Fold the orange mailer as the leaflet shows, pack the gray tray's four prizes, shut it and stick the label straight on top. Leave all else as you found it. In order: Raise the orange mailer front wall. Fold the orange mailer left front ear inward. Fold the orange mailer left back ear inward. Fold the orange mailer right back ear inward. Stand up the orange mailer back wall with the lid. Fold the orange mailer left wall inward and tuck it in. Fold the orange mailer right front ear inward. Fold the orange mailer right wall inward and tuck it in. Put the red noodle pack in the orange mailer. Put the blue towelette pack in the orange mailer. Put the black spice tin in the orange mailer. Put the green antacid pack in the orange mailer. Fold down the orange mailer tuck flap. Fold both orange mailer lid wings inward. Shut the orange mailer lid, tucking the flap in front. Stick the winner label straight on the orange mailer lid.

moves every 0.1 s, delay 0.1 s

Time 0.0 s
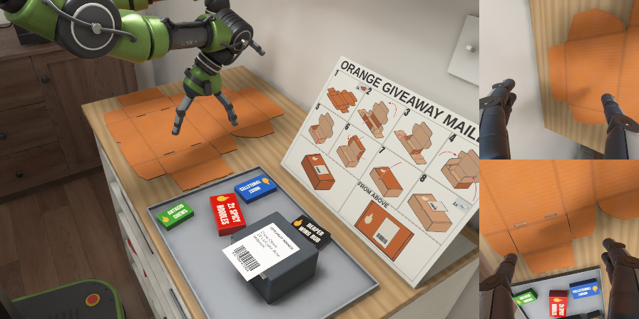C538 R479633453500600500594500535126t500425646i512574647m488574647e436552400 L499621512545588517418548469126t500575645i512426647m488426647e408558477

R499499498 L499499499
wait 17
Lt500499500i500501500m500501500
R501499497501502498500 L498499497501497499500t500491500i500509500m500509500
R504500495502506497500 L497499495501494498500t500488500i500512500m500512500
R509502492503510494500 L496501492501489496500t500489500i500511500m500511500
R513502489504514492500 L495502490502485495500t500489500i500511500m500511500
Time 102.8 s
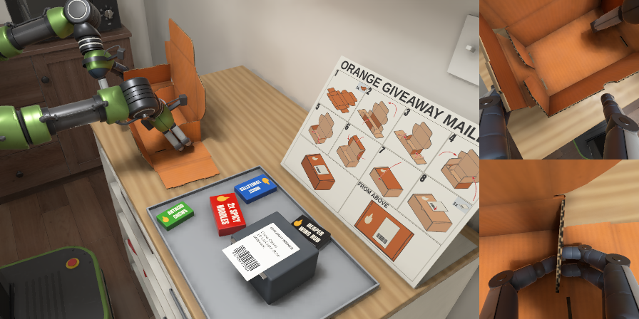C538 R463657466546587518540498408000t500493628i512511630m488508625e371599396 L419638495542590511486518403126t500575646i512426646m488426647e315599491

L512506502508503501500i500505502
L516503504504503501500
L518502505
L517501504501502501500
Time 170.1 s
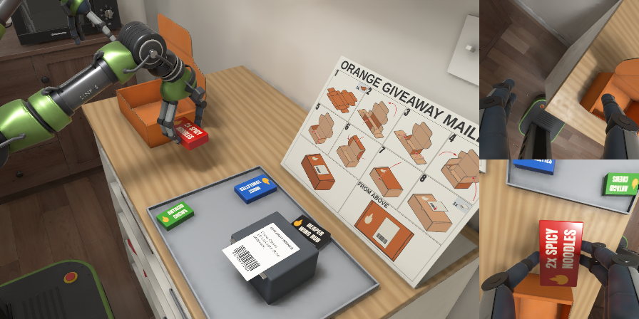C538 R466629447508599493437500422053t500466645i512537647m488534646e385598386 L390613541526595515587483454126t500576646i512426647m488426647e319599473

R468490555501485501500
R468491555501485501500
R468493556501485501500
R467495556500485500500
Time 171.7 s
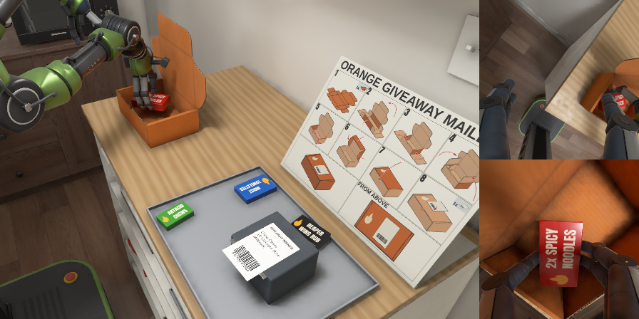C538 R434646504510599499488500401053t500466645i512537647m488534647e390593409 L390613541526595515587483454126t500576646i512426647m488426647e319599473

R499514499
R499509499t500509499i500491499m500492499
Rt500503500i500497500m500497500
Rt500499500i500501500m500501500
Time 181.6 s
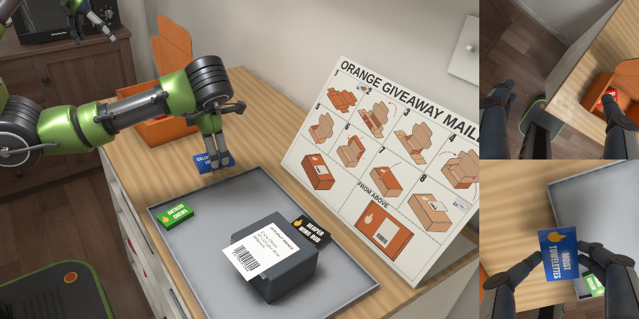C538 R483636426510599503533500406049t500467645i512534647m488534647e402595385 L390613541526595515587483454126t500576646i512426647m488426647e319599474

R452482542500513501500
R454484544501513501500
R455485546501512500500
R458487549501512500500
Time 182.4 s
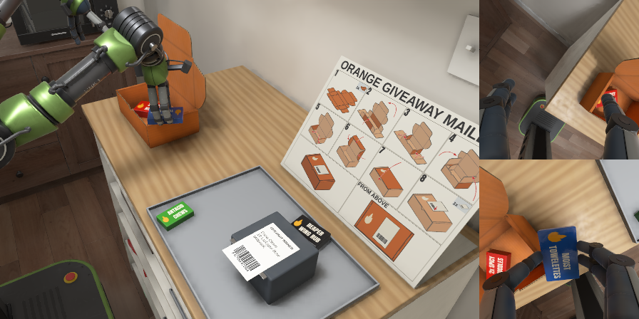C538 R453626458510599500503500400049t500467645i512534647m488534647e386598387 L390613541526595515587483454126t500576646i512426647m488426647e319599474

R482510556501512500500
R492520550500511500500
R500528542501510500500
R504535528501507500500
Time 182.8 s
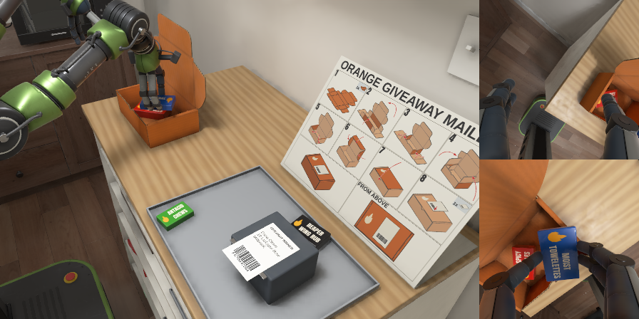C538 R446629478510600498488500401049t500467645i512534647m488534647e388597395 L390613541526595515587483454126t500576646i512426647m488426647e319599474

R505539516501505500500
R503540506
R502537501
R500530499
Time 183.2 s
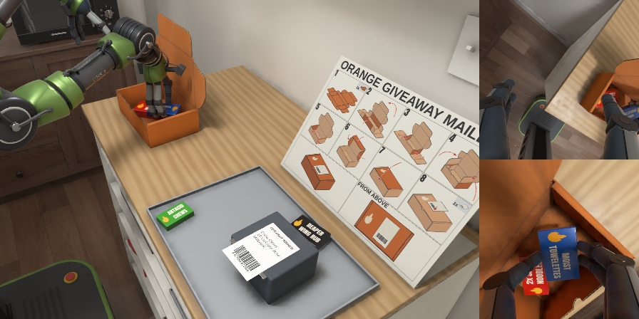C538 R448642486509600498481500402049t500467645i512534647m488534647e390596399 L390613541526595515587483454126t500576646i512426647m488426647e319599474

R500523498
R500515498
R500509498t500509499i500492499m500491499
Rt500503500i500497500m500497500
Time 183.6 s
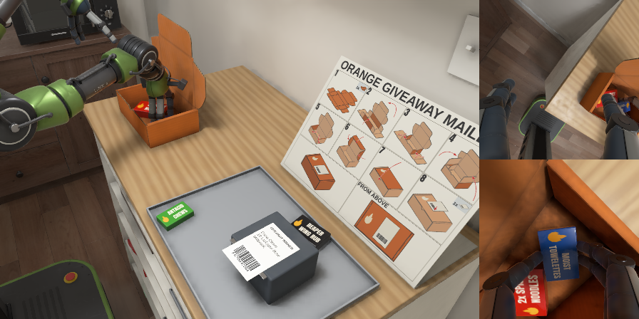C538 R448651486509600498481500402049t500467645i512534647m488534647e390596399 L390613541526595515587483454126t500576646i512426647m488426647e319599474

Rt500499500i500501500m500501500
Rt500498500i500502500m500502500
Rt500497500i500504500m500503500
Rm500503500
Ri500502500m500502500
Rt500498500
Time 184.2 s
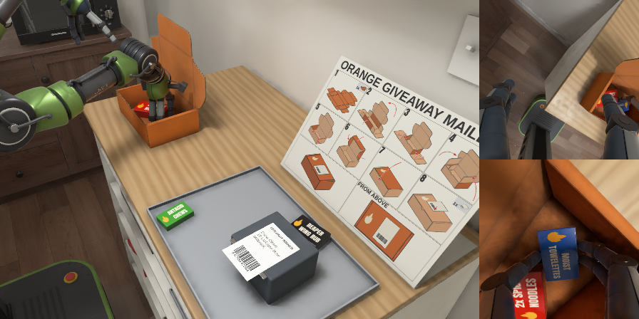C538 R448653486510600498481500402059t500462645i512538647m488538647e390596398 L390613541526595515587483454126t500576646i512426647m488426647e319599474

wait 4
R500500499
Rt500499501
hold
Rt500499500
hold
hold
R500494499
R500487499
R500474498
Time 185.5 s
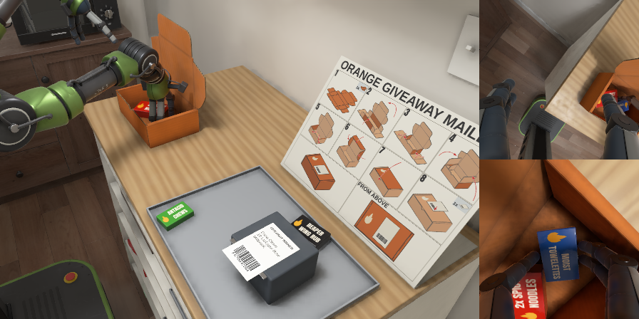C538 R448652486510600498481500402060t500461645i512538647m488538647e390596398 L390613541526595515587483454126t500576646i512426647m488426647e319599474

R499462497t500496500i500505500m500504500
R497454490500499500500t500488500i500513500m500512500
R496452481500497500500t500480500i500521500m500520500
R498459466500495500500t500479500i500521500m500522500
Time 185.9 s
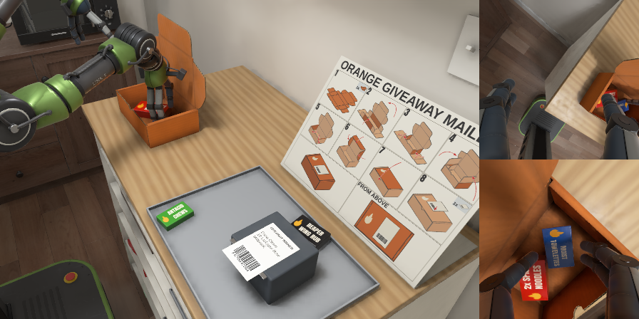C538 R448641485510600499481500402068t500457645i512542647m488542647e390596398 L390613541526595515587483454126t500576646i512426647m488426647e319599474

R502467454500494500500
R511476444499493500500
R519481441499493500500
R527486440499492500500
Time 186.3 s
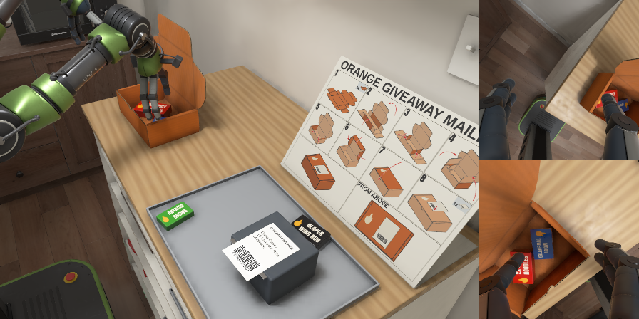C538 R449629471510599500487501401109t500436645i512562647m488563647e387598391 L390613541526595515587483454126t500576646i512426647m488426647e319599474

R532488441500492500500
R535489443500492500500
R537490444499492500500
R539492444499492500500
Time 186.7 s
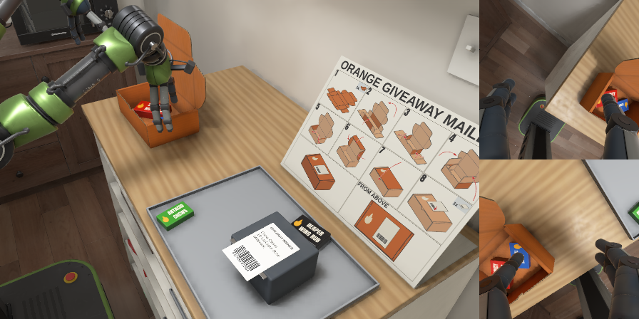C538 R459624451510599501497501400110t500436645i512563647m488564647e386598386 L390613541526595515587483454126t500576646i512426647m488426647e319599474

R540493445499492500500
R541493446499493500500
R542494447499493500500
R544495448499493500500
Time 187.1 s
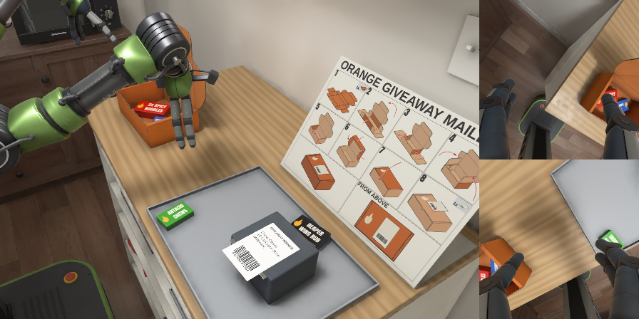C538 R475621429510599501507501400110t500436645i512563647m488564647e396597384 L390613541526595515587483454126t500576646i512426647m488426647e319599474

R545496449500492500500
R546497451500492500500
R546498451500492500500
R547500452499492500500
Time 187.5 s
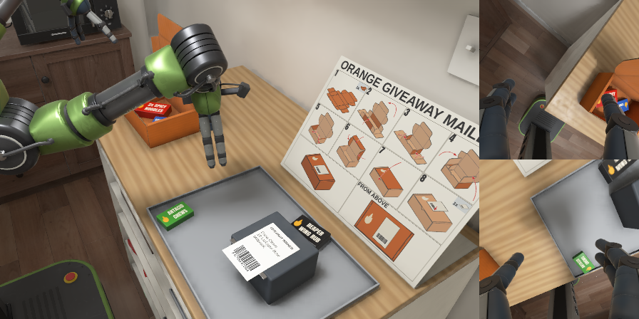C538 R488620414510600503516501401110t500436645i512563647m488564647e406594383 L390613541526595515587483454126t500576646i512426647m488426647e319599474

R548501453499492499500
R550503456499493499500
R551505458500493499500
R553509462500492500500
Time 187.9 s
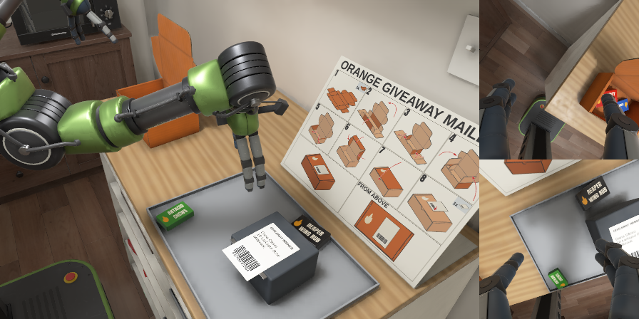C538 R506621398509600503525501403110t500436645i512563647m488564647e421588378 L390613541526595515587483454126t500576646i512426647m488426647e319599474

R553512466500492500500
R551516474499493499500
R547519482499494499500
R536518491499495499500
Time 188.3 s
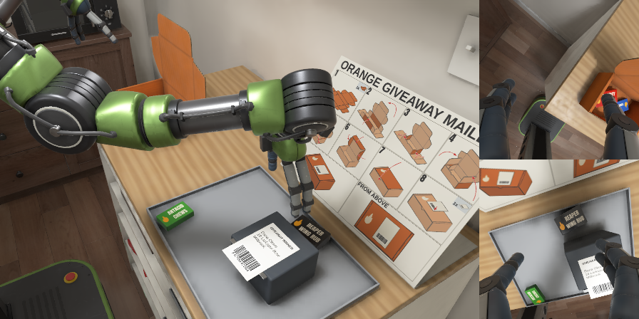C538 R524626385508600504534501406110t500436645i512563647m488564647e439574373 L390613541526595515587483454126t500576646i512426647m488426647e319599473

R525514497500496499500
R513509500
R506504501
R502501501
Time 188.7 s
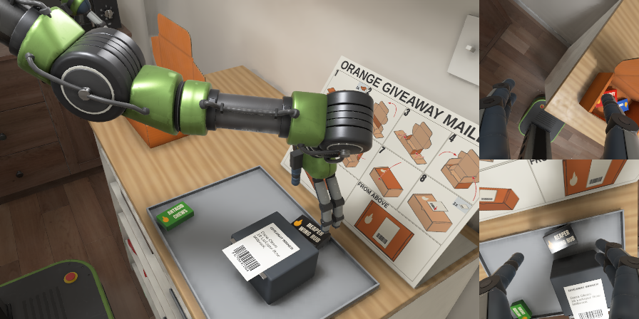C538 R536632383508600505539501408110t500436645i512563647m488564647e453559371 L390613541526595515587483454126t500576646i512426647m488426647e319599473

hold
hold
R499499500
hold
hold
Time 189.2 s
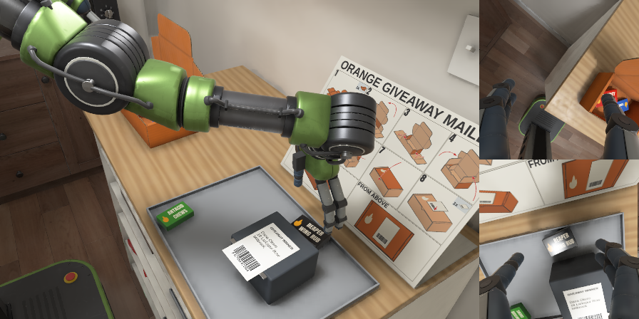C538 R536632383509599505539501408110t500436645i512563647m488564647e454558371 L390613541526595515587483454126t500576646i512426647m488426647e319599473

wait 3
R497499501
R496498501
hold
R498498501
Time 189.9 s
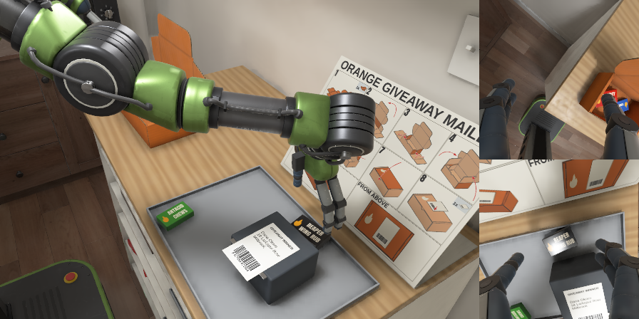C538 R536632383509600505539501408110t500436645i512563647m488564647e453558371 L390613541526595515587483454126t500576646i512426647m488426647e319599473

hold
hold
hold
R498498500
Re500503501 L498499500e501503502
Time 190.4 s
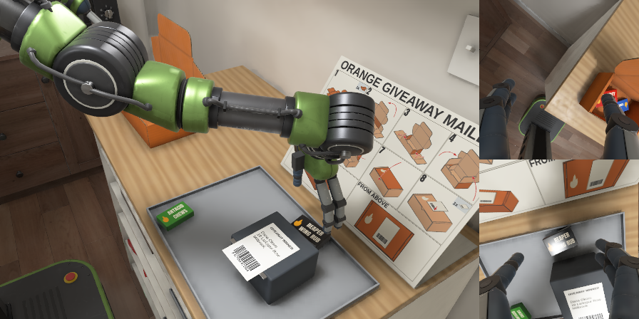C538 R536632383509599505539501408110t500436645i512563647m488564647e453559372 L390613541526595515587483454126t500576646i512426647m488426647e319599473

R498498500e499509501 Le502507504
Re499514501 Le504512506
Re498519501 L499499500e505516508
Re498522501 Le506519510
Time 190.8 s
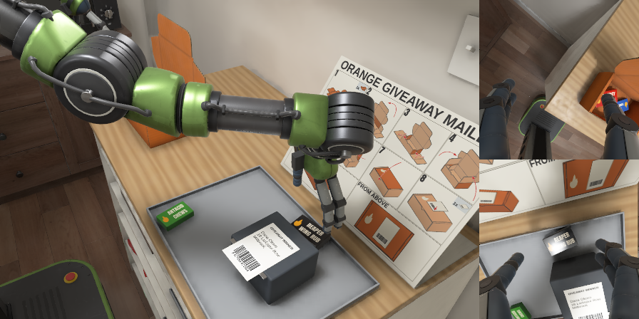C538 R536632383509599505539501408110t500436645i512563647m488564647e452563372 L390613541526595515587483454126t500576646i512426647m488426647e320602475

Re498524501 Le507521512
Re499525501 Le508523514
Re500525501 Le509524515
Re501524501 Le509524516
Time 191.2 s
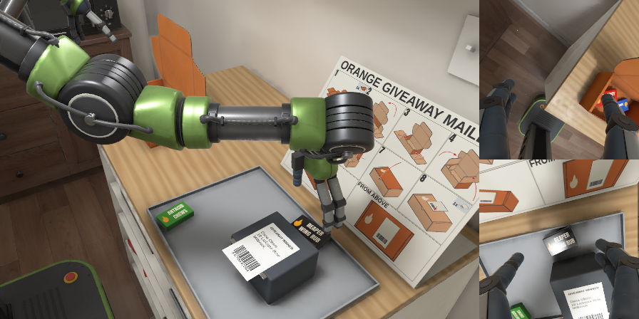C538 R536632383509599504539501408110t500436645i512563647m488564647e451570372 L390613540526595515587483454126t500576646i512426647m488426647e322608477

Re502522501 Le509522515
Re502520501 Le509520515
Re502517501 Le508518513
Re502513501 L499500501e507514511
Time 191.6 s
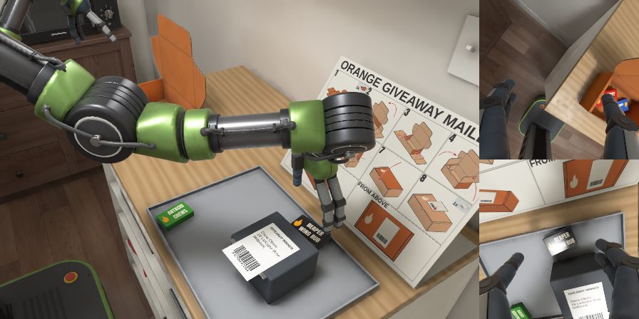C538 R536632383509599505539501408110t500436645i512563647m488564647e451579372 L390612541526595515587484454126t500576646i512426647m488426647e325616482

Re502509501 Le505510508
R499499500
L498500500
hold
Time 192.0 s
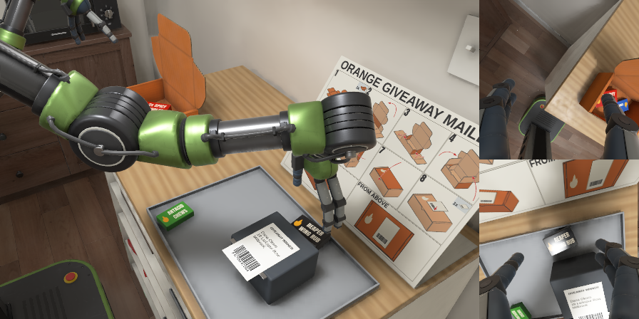C538 R536632383509599505539501408110t500436645i512563647m488564647e451583372 L390612541526595515587483454126t500576646i512426647m488426647e327620486

hold
R498505500499498500500t500501500
R498511500499496499500t500506501i500497500m500497500
R498520500500494499500t500503500i500498500m500498500
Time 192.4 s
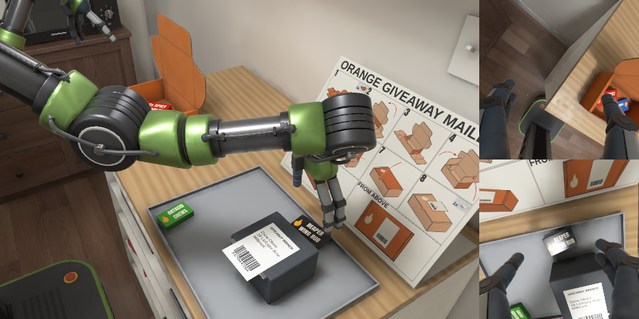C538 R536633383509600504540500408109t500436645i512563647m488563647e452583372 L390613541526595515587483454126t500576646i512426647m488426647e327620485

R498527500500492499500t500503500
R498533500500491500500t500508501i500494501m500494501
R498534500500491500500t500501500i500499500m500499500
R499531500500493499500t500506501i500495501m500495501
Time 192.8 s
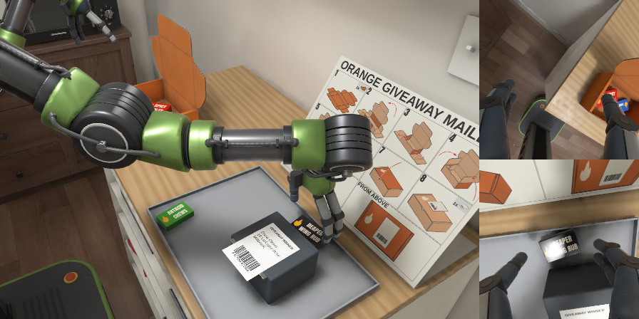C538 R536643383509599505548500413099t500443646i512559647m488559647e453582372 L390613541526595515587483454126t500576646i512426647m488426647e327620485

R499524500500495499500t500500499i500499499m500499499
R498516500t500500499i500498499m500497499
R498509500t500498499i500503499m500502499
R498504500t500503500i500498500m500498500
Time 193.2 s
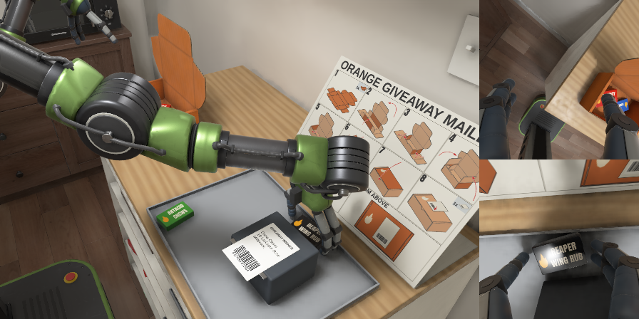C538 R536651383509599506554500416095t500444646i512556647m488556647e455577372 L390613541526595515587483454126t500576646i512426647m488426647e327620485

Rt500499500i500499500m500499500
Rt500499500
Rt500504500i500497500m500497500
Ri500495500m500495500
hold
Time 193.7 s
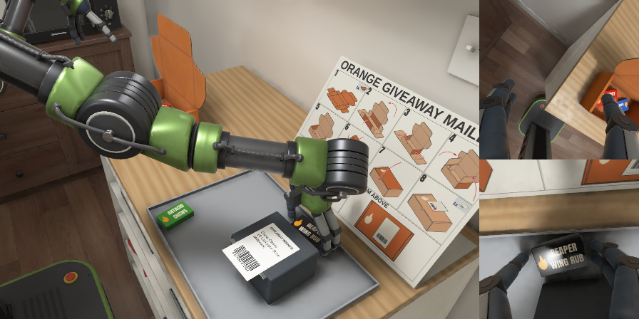C538 R536652383509599506553500415094t500444646i512555647m488555647e456577372 L390613541526595515587483454126t500576646i512426647m488426647e327620485

Rt500505500i500495500m500495500
Rt500505500i500495500m500495500
Rt500505500i500495500m500495500
Rt500505500i500495500m500495500
